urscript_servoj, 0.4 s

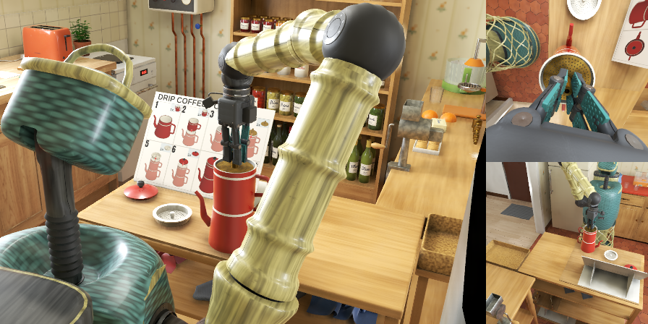R joints 161 19 34 104 -28 -72 -31, 638 -97 254, 0 -1 -100, 94 -35 0, 10. Torso joints 448. Base. Camera -508 -386 731, 90 21 -39, 24 -97 4
servoj([2.8026, 0.3386, 0.5996, 1.8164, -0.4934, -1.2587, -0.5365])
rq_move(231)
set_torso([0.448])
set_base([0.000, 0.000, 0.0000])

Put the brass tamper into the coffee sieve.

servoj([2.7831, 0.3347, 0.5837, 1.8587, -0.5097, -1.1953, -0.5243])
rq_move(239)
set_base([0.000, 0.000, -0.0005])
